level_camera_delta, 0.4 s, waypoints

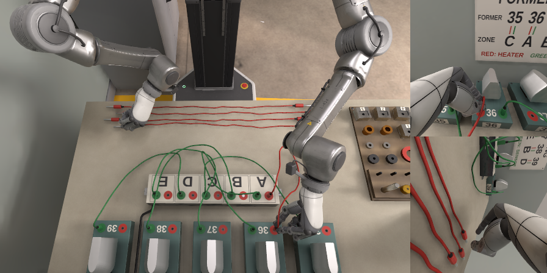R -309 797 412, -82 58 1, -2 0 -100, 8, tips 16 33 134, 17 68 135, 7 47 80, -10 44 72. L 175 745 54, -54 81 -22, -33 4 94, 0, tips 16 -38 135, 18 -55 135, 7 -47 79, -11 -44 70. Base. Camera 844, -3 92 40, 100 4 0

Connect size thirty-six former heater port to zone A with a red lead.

R500500500500500500499t500499500i500500500m500500500r500500500 L500513500500500500500t502480495i503515495m500500494r500500496 B500500500
